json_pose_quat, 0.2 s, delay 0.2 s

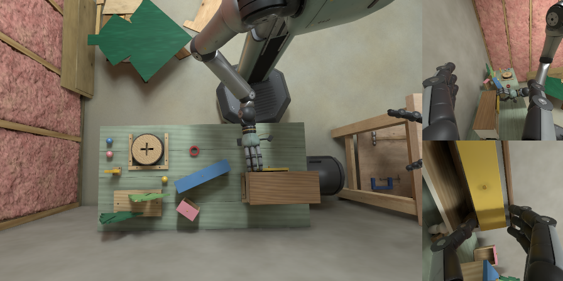R 494 -279 148, 99 -14 4, -5 -10 99, 63, tips 0 -40 144, 23 36 146, 0 42 146, -23 35 146. L 498 54 558, -13 -99 -7, -94 14 -32, 126, tips 0 76 145, 23 -74 147, 0 -74 147, -23 -74 147. Base. Camera 441 -456 1190, -10 3 -99, 25 97 0
{"right": {"position": [0.494, -0.279, 0.148], "rotation": [0.519, 0.547, 0.427, 0.499], "gripper": 0.063, "thumb": [0.000, -0.040, 0.144], "index": [0.023, 0.036, 0.146], "middle": [0.000, 0.042, 0.146], "ring": [-0.023, 0.035, 0.146]}, "left": {"position": [0.498, 0.054, 0.558], "rotation": [0.433, 0.389, -0.620, 0.527], "gripper": 0.126, "thumb": [0.000, 0.076, 0.145], "index": [0.023, -0.074, 0.147], "middle": [0.000, -0.074, 0.147], "ring": [-0.023, -0.074, 0.147]}, "base": [0.000, 0.000, 0.000]}

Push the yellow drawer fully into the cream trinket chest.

{"right": {"position": [0.476, -0.269, 0.145], "rotation": [0.522, 0.548, 0.433, 0.489], "gripper": 0.059, "thumb": [0.000, -0.039, 0.144], "index": [0.023, 0.037, 0.146], "middle": [0.000, 0.037, 0.146], "ring": [-0.023, 0.036, 0.147]}, "left": {"position": [0.497, 0.054, 0.558], "rotation": [0.432, 0.389, -0.620, 0.527]}}
